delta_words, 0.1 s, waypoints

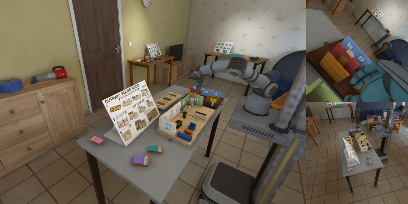R 389 494 1197, -1 100 0, 55 0 83, 22, tips 12 23 104, 20 57 105, 5 57 105. Base. Camera 637, 1 46 89, 100 -2 0

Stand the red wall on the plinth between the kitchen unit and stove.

R right 16 up 13 away 84 tipaway 0 open 2t500499500i500501500m500501500 B500499500
